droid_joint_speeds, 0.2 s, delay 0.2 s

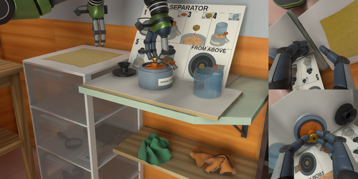R joints -24 45 41 -25 -98 -63, 660 17 111, 2 21 -98, 5 98 21, 17, tips 0 -18 145, 12 15 145, -12 16 146. L joints -2 15 93 -39 -96 -111, 573 273 137, 0 0 -100, 26 97 0, 32, tips 0 25 145, 12 -24 147, -12 -24 146. Torso joints 752. Camera 88 -741 354, 50 79 -35, 84 -54 -2

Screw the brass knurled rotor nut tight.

[0.06, 0.12, -0.24, 0.93, -0.16, 2.07, 0.98, 0.000, 0.000, 0.000, 0.000, 0.000, 0.000, 0.000, 0.000, 0.000, 0.00, 0.00, 0.00, 0.00, 0.00, 0.00, 0.74, 0.000, 0.000, 0.000, 0.000, 0.000, 0.000, 0.000, 0.000, 0.000, 0.000]
